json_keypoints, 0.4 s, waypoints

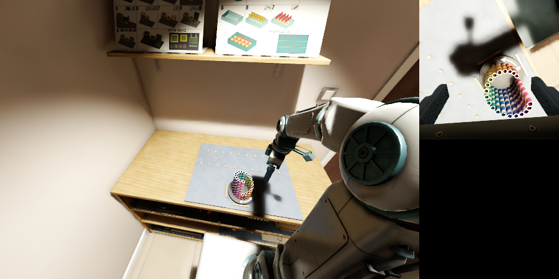R 418 -21 1057, 1 0 -100, -91 41 -1, 110. Base. Camera 6 167 1549, 73 15 -66, 20 -98 0
{"arm": {"points": [417.4, -20.0, 1176.7, 477.4, -47.4, 1057.2, 359.1, 6.4, 1056.2]}, "base": [0.0, 0.0, 0.000]}

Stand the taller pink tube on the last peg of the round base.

{"done": true}
